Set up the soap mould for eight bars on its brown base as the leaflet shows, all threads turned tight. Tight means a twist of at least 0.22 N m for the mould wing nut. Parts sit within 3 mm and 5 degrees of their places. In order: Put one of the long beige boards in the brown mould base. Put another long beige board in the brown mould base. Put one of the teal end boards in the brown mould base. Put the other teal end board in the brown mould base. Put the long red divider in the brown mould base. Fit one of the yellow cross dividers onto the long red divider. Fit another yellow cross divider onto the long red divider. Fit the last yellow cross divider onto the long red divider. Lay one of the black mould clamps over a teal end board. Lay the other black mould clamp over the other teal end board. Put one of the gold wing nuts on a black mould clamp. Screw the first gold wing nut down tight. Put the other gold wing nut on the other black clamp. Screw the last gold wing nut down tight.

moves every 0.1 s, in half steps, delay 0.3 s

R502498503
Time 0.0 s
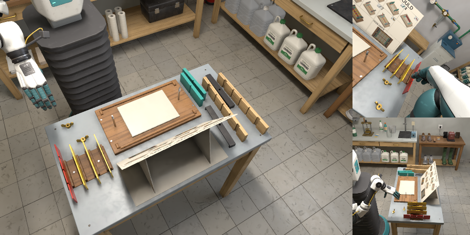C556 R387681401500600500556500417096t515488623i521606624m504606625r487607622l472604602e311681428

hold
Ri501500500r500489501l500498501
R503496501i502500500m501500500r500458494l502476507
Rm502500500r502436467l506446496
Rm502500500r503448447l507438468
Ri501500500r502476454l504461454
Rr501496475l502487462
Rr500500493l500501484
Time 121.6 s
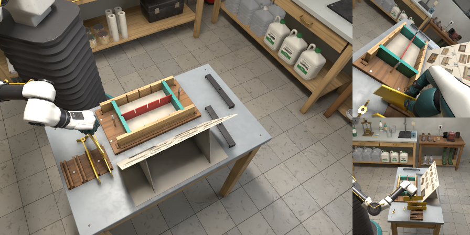C556 R426701378500600500588500547000t514536624i523548625m506552625r490541557l479541552e335666399

R574500591500498500500r500502499
R573506589
R573510589500498500500
R568510583503496498500
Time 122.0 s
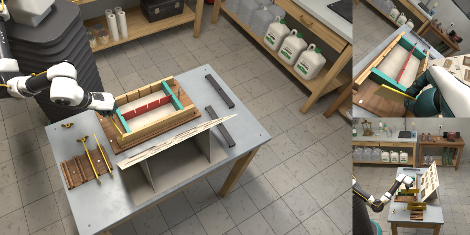C556 R441699396500600500589500547000t514536624i524549625m506552625r490541556l478542551e351679410

R559510572510496497500
R540506551512498498500
R518502524
hold
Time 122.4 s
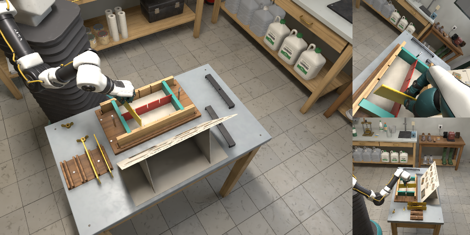C556 R455702413500600502587499549000t514536624i524549625m506552625r490543556l478542551e370688427

R498496501499500498500
hold
R499496503500502500500
R500498504498510501500
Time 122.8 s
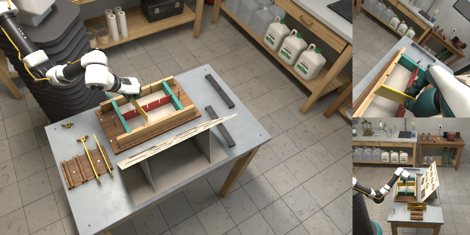C556 R459703418501600507587496549000t514536624i524549625m506552625r490543556l478542551e375688432

R502500503497518502500
R502502503497522502500
R501502502497522502500t505515494i499498499m499494496
R499500503498516501500
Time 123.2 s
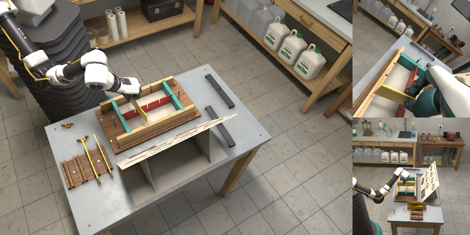C556 R460703418501600506589497545000t514536624i524549625m506552625r490543556l478542551e374689432

hold
hold
hold
R499498503501494502500
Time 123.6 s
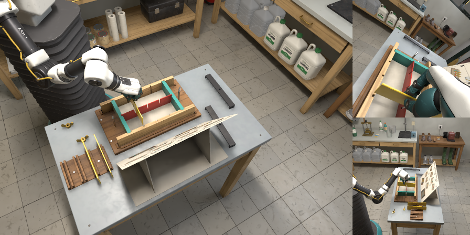C556 R460704418500600505594498533000t515536624i523549625m505552624r490543556l478542551e374691436

R498502501504488503500
R498504501
R499506503502496499500
R497506504
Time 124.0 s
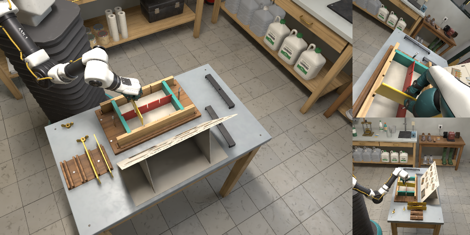C556 R460704418500600505594499535000t515536624i523549625m505552624r490543556l478542551e374691436

R497506502
R499504498500500500500
R502502499
R502502499
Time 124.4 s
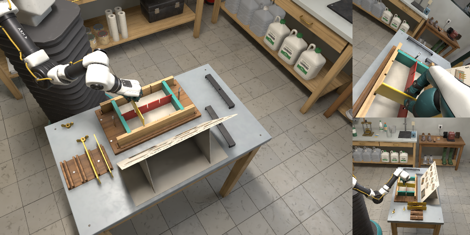C556 R460706418499600507592498538000t515536624i523549625m505552624r490543556l478542551e374690435

R502502499
R500502500496500497500
R497502504494500497500
R497504506494500497500
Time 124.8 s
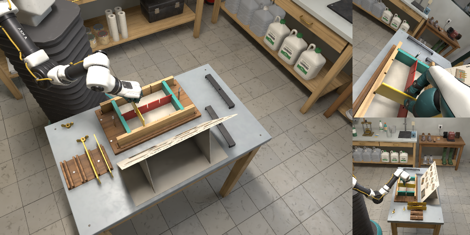C556 R460707417499600507592498538000t515536624i523549625m505552624r490543556l478542551e374690435

R497506506494500497500
R497508506
R495508507496500497500
hold
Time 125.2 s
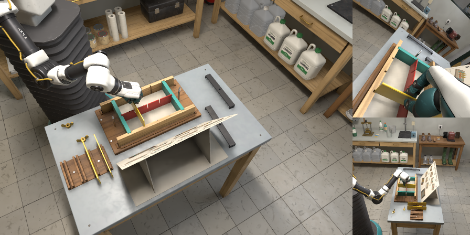C556 R460709417501600504592498538000t515536624i523549625m505552624r490543556l478542551e373692436

hold
R499496503
hold
Rt503515495m500495498
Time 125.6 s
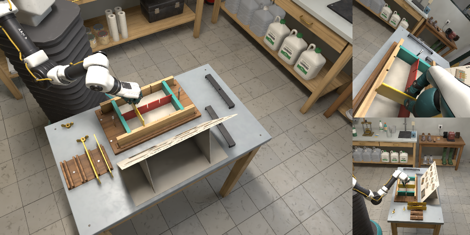C556 R460710418502600501592497538000t515536624i523549625m505552624r490543556l478542551e372693437

R499504503
R499520503
R497532504
R497536504
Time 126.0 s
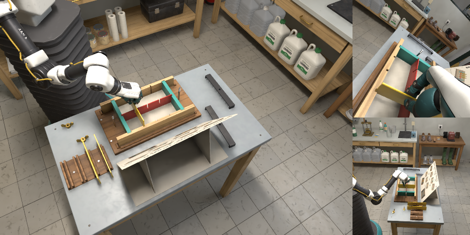C556 R460710418502600501592497538000t514536624i523549625m505552624r490543556l478542551e372693437

R497530504
R499524503
R499514503
R499504503
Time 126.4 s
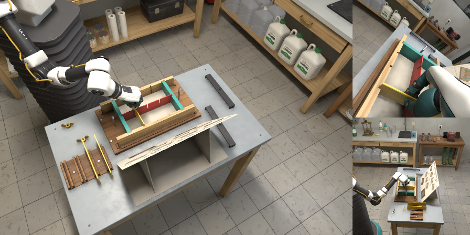C556 R460717418502600502592497538000t514536624i523549625m506552624r490543556l478542551e370695438

hold
hold
Rt502508498i500499500m500497499
Rt501500500i500501500m500499500
Rt500498500i500502501m500502500
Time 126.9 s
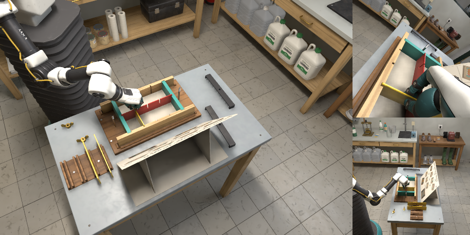C556 R460720418503600501592497538000t514536624i523549625m506552624r490543556l478542551e370695439

Rt500496500i501506502m500504500
Rt500491500i501514501m500511500r500499502l500499501
Rt501491500i500517500m500510500r500497503l501497503
Rt501497500i499510499m500508501r500498506l500498505
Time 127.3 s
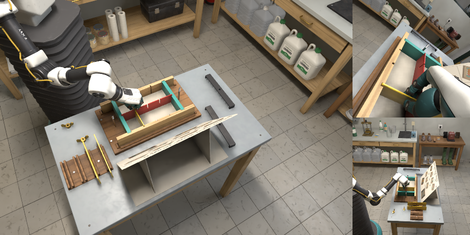C556 R460720418502600501592497538002t514534624i523550626m506553624r490543556l478542551e370695439

Rt501502500r500499504
Rr500500503l500500502
Rr500500502l501500502
Ri501500499r500500502
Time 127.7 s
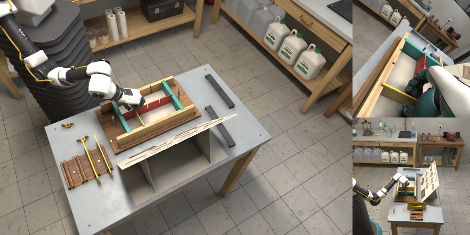C556 R460720418502600501592497538022t515527624i523565626m506564625r490540560l478539555e370695439

Rr500500502
R496476497498500501500r500500502l500500502
R494444490497498504500r500500502
R488428466497496504500r500500502l500500502
R474444434497494504500
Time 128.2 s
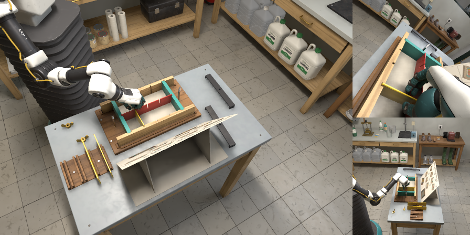C556 R460720418502600501592497538020t515529624i524564625m506564625r490541563l479539557e370695439

R457470412498492501500
R444488405500492500500
R434500407500494500500
R430502413500496500500
